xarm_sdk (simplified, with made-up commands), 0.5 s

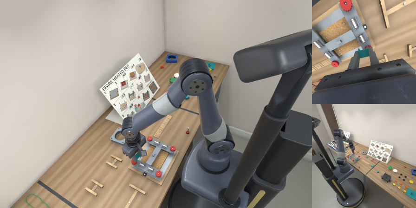R 385 190 918, 2 0 -100, 15 99 1, 29. Base. Camera 13 554 1753, 39 -60 -70, -87 -49 -6
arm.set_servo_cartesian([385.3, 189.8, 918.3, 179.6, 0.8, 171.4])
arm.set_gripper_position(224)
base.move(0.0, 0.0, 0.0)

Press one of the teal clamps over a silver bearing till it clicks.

arm.set_servo_cartesian([352.2, 196.6, 902.2, 179.5, 0.5, 180.5])
arm.set_gripper_position(1)
